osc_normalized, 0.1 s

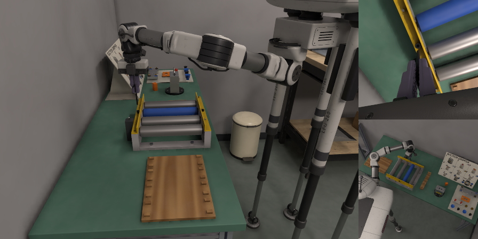R 781 -184 189, 0 0 -100, -94 35 0, 5. Base. Camera 846 779 553, -22 -86 -47, -97 25 -1

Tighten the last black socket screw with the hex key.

[0.003, 0.000, -0.013, 0.000, 0.000, 0.000, 1.00, 0.000, 0.000, 0.000]
